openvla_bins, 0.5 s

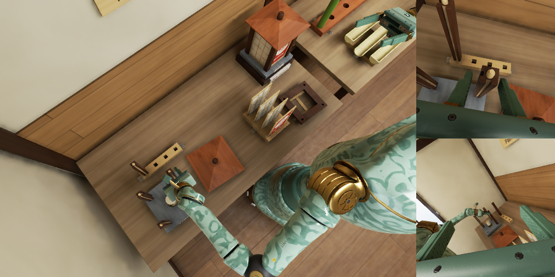R 508 -329 781, -95 30 -3, -26 -76 60, 110. L -147 144 1008, -44 -33 84, 79 -59 18, 44. Base. Camera 1215, 1 -29 -96

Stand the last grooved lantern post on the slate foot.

128 128 128 128 128 128 255 160 98 72 128 128 128 101 128 128 128
